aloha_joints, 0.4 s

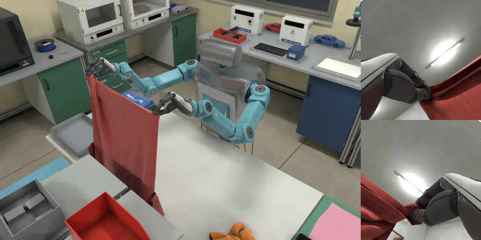R joints 88 19 -24 73 4 -26 29, 756 -221 599, 99 11 -13, 13 1 99, 0, tips 16 39 125, 21 52 126, 4 46 125. L joints 90 20 -29 74 -1 -27 38, 755 210 598, 99 -11 -13, -13 1 -99, 0, tips 14 -40 125, 21 -45 124, 5 -51 125. Torso joints 251. Base. Camera 1291 887 1204, -55 -58 -60, -70 72 -4
[1.566, 0.346, -0.506, 1.286, -0.012, -0.470, 0.671, 0.00, 0.014, -0.040, 0.125, 0.021, -0.045, 0.124, 0.005, -0.051, 0.125, 1.545, 0.326, -0.423, 1.278, 0.077, -0.452, 0.514, 0.00, 0.016, 0.039, 0.125, 0.021, 0.052, 0.126, 0.004, 0.046, 0.125, 0.251, 0.000, 0.000, 0.000]

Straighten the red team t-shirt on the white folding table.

[1.340, 0.563, -0.498, 1.770, 0.159, -0.708, 0.691, 0.00, 0.019, -0.074, 0.109, 0.019, -0.028, 0.115, 0.005, -0.040, 0.120, 1.304, 0.539, -0.419, 1.763, 0.218, -0.693, 0.589, 0.00, 0.020, 0.072, 0.109, 0.019, 0.030, 0.115, 0.006, 0.037, 0.119, 0.251, 0.000, 0.000, 0.000]
